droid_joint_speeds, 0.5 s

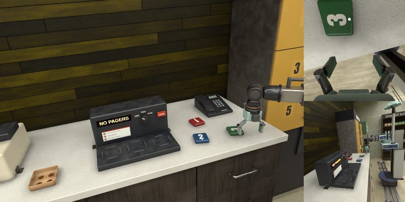R joints -50 90 63 63 0 -90 65, 425 451 52, 0 0 -100, -26 -97 0, 96. Torso joints 672. Base. Camera -318 1141 660, 89 -22 -39, -28 -96 -9

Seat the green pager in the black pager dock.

[0.17, 0.04, 0.058, 0.058, 0.00, -0.04, -0.17, 0.00, 0.000, 0.000, 0.000, 0.000]
